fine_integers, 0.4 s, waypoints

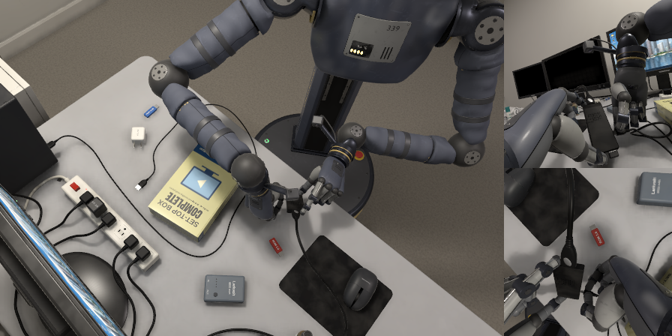R 418 -148 44, -60 47 -65, 69 -10 -72, 0, tips 16 37 107, 19 54 109, 7 45 62, -10 43 56, -22 42 50. L 430 -99 72, 60 -52 -61, -74 -6 -67, 61, tips 14 5 124, 14 -97 125, 7 -45 63, -10 -43 56, -22 -42 51. Base. Camera 880 -230 1028, -48 0 -88, -14 99 7
41841,-14811,4371,-18544,-13505,2963,0,1583,3673,10673,1877,5366,10936,684,4502,6240,-1041,4311,5556,-2249,4239,5048,43011,-9949,7161,-17560,20558,-13259,6119,1437,515,12434,1445,-9680,12495,660,-4529,6283,-989,-4284,5584,-2199,-4192,5094,0,0,0

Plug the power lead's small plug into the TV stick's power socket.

41958,-14718,4426,-18599,-14269,3677,0,1904,5093,9967,2131,3968,10036,685,4506,6235,-1070,4343,5614,-2194,4192,5088,42990,-10001,7155,-17546,20549,-13279,4575,1650,-2880,12519,1684,-6518,12503,662,-4537,6285,-996,-4300,5550,-2164,-4198,5108,-3,0,-1
